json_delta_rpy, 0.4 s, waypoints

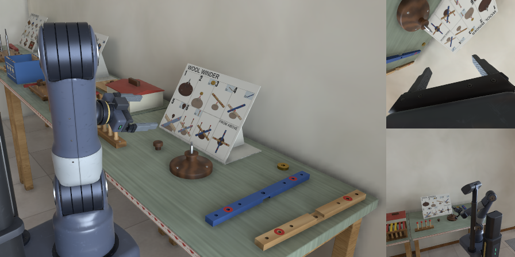R 348 91 241, 97 -17 -19, 24 84 49, 103. Base. Camera -358 -704 625, 70 60 -38, 66 -75 3

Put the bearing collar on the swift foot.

{"arm": {"position": {"x": 57.7, "y": -48.9, "z": -27.1}, "rotation": {"roll": 14.5, "pitch": 13.0, "yaw": -18.8}, "grip": 0.86}, "base": {"forward": 0.5, "left": 0.5, "turn_left": 0.0}}
